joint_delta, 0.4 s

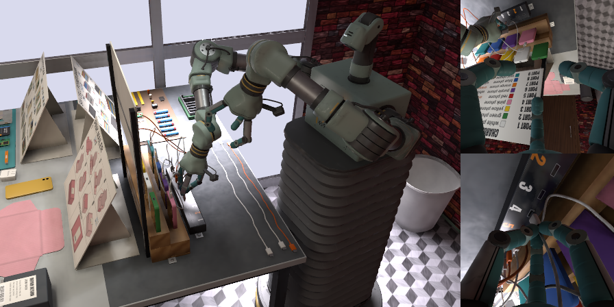R joints 105 29 -125 106 93 -70 112, 551 -172 83, 32 -7 -94, 93 -17 33, 0, tips 0 -6 146, 10 5 148, -6 3 148. L joints 121 26 -83 79 -107 114 112, 542 87 460, 25 -28 -93, 2 96 -29, 62, tips 0 39 141, 33 -19 141, -34 -20 141. Torso joints 371. Base. Camera 1034 944 1116, -41 -70 -59, -87 49 3

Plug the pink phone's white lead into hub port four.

R479506514496487489503499t500507496i487493493m512493493 L499500500500500500500501t500500500i501499500m500500500 B500500500
